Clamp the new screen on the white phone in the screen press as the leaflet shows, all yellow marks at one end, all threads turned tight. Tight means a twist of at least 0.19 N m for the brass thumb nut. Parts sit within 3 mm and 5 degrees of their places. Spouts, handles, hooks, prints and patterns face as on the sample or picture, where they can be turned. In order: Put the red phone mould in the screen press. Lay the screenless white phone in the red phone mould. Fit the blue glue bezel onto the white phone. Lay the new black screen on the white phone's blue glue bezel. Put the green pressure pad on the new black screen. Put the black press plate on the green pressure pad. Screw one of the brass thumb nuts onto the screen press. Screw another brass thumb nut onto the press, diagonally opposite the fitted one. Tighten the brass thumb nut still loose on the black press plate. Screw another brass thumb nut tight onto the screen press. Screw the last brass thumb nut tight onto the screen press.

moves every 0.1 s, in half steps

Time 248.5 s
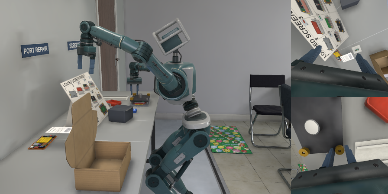C513 R479612750500600500401500485033e531568803 L423544587488599503565510424110e496519568

R500500500500386500500
R500500500500386500500
R500500500503384500500e500496500 Le500502500
R500500500503384500500
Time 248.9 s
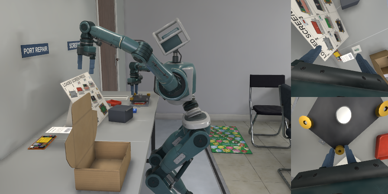C513 R479612750500600500444500417033e531568803 L423544587488599503565510424110e496519568

R500500500500386500500
R500500500501386499500
R500500500501386499500
R500500500501392499500
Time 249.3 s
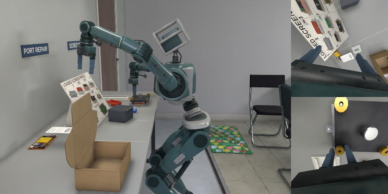C513 R479612750500600501514501401033e531568803 L423544587488599503565510424110e496519568

R500500500500426500500
R500500500500462500500
R500500500500486500500
R500500500500496500500
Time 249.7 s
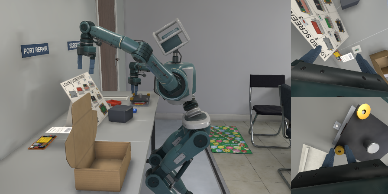C513 R479612750500600500558500418033e531569803 L423544587488599503565510424110e496519568

hold
R500500500500500500486
hold
hold
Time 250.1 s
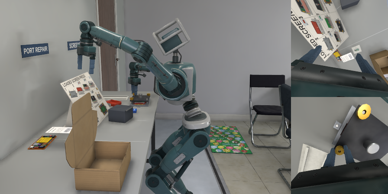C513 R479612750500600500558500418027e531569803 L423544587488599503565510424110e496519568

hold
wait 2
R500500500500546500490e501492501
R500500500500594500500 Le497504497
R500500500499614501500
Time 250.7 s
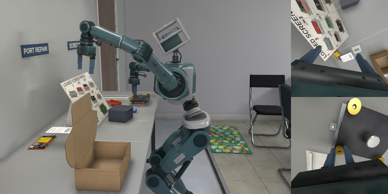C513 R479612750500600500529500404026e531568803 L423544587487599503565510424110e496519568

R500500500499614501500
R500500500499616501500
R500500500499616501500e503494503
R500500500499616501500
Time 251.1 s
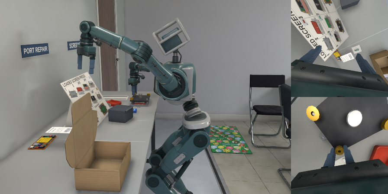C513 R479612750501600501449501414026e530568803 L423544587488599503565510424110e496520568

R499500501499616501500
R500500503499614501500
R500500503499616504500
R501500501499614504500
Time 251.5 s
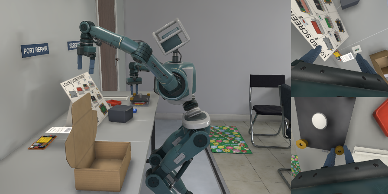C513 R479612749501600501402501480026e530568803 L423544587488599503565510424110e496520568

R501500501500616503500e507494501 Le501500501
R501500501500616503500
R501500501500616503500
R501500501500616503500
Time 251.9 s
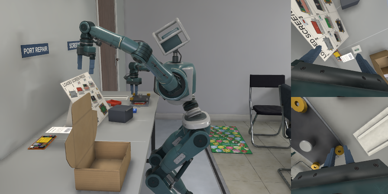C513 R479612749501600500420501560026e530568803 L423544587488599503565510424110e496520568

R501500501500614503500
R501500501500614503500
R501500501500616503500
R501500501500614500500e504494501 Le501500501
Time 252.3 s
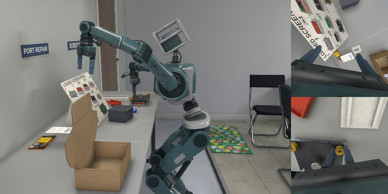C513 R479612750500600500491500600026e531568803 L423544587488599503565510424110e496520568

R503500500500614500500
R503500500499616501500
R503500500499616501500
R503500500499614501500
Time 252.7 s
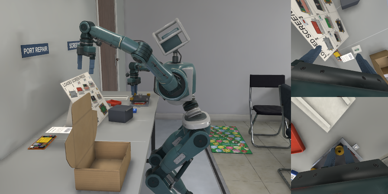C513 R479612750501600501568499573026e530567803 L423544587488599503565510424110e496520568

R503500500499614501500
R503500500499614501500
R501500499499608501500e506494500 Le500500500
R501500499499574501500
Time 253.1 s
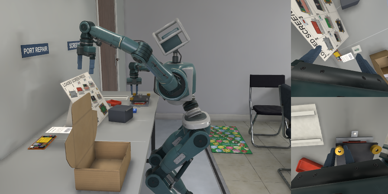C513 R479612750501600501600499510026e530567803 L423544587488599503565510424110e496520568

R501500499500538503510
R501500499500514503507
hold
hold
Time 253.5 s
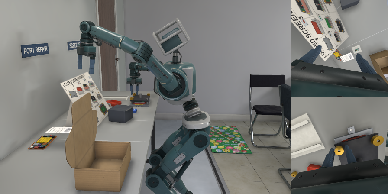C513 R479612750500600501599500483033e531567803 L423544587488599503565510424110e496520568

R499500501499492501500
R500500500500454500500
R500500500500412500500
R500500500501388499500
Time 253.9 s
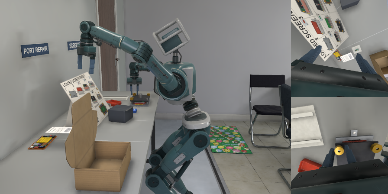C513 R479612750500600500599500515033e531567803 L423544587488599503565510424110e496520568

R500500500501384499500
R500500500500386500500
R500500500500386500500e501498501
R500500500501386501500
